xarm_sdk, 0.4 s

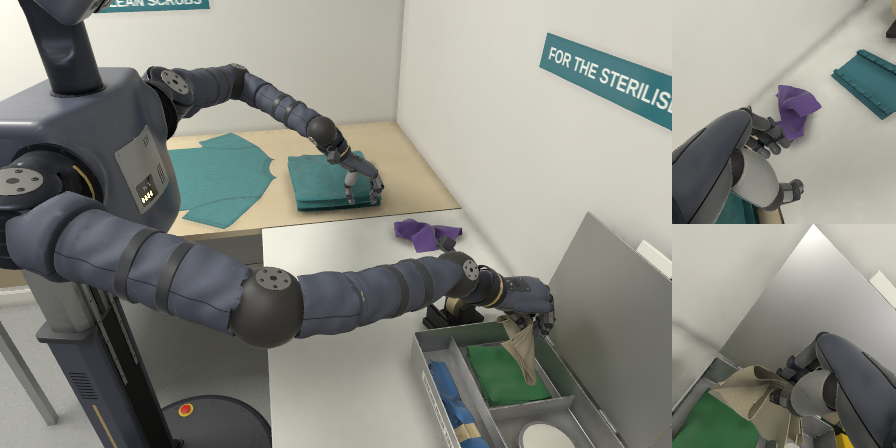R 798 -74 1015, 34 8 -94, 91 21 35, 1, tips 15 36 126, 22 52 126, 3 52 126, -13 47 122, -28 49 109. L 494 378 992, 0 0 -100, -99 -17 0, 41, tips 16 -19 124, 21 -75 125, 3 -75 125, -13 -76 121, -27 -78 109. Base. Camera 496 -663 1611, -6 83 -56, 100 6 -1
right.set_servo_cartesian([797.8, -73.6, 1014.7, 159.5, 0.1, 103.2])
right.set_gripper_position(5)
right.move_thumb(15.2, 36.4, 125.8)
right.move_index(22.2, 51.9, 126.2)
right.move_middle(3.3, 52.2, 126.4)
right.move_ring(-13.0, 47.1, 122.1)
right.move_little(-27.9, 48.8, 109.5)
left.set_servo_cartesian([494.1, 378.2, 992.2, -179.9, -0.3, -80.1])
left.set_gripper_position(365)
left.move_thumb(15.5, -18.6, 124.3)
left.move_index(20.9, -74.9, 125.2)
left.move_middle(3.5, -74.9, 125.3)
left.move_ring(-13.0, -76.1, 121.2)
left.move_little(-27.3, -77.9, 108.8)
base.move(0.0, 0.0, 0.0)

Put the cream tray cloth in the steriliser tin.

right.set_servo_cartesian([808.1, -70.0, 1009.1, 158.0, 0.3, 103.2])
right.set_gripper_position(0)
right.move_thumb(15.8, 51.6, 120.9)
right.move_index(20.7, 42.6, 123.4)
right.move_middle(3.8, 48.0, 124.4)
right.move_ring(-12.9, 47.6, 121.9)
left.set_servo_cartesian([494.1, 378.2, 992.1, -179.8, -0.3, -80.2])
left.set_gripper_position(367)
left.move_thumb(15.8, -18.0, 124.5)
left.move_index(20.9, -75.1, 125.6)
left.move_middle(3.4, -74.8, 125.3)
left.move_little(-27.2, -78.0, 108.8)
base.move(0.1, 0.0, 0.0)
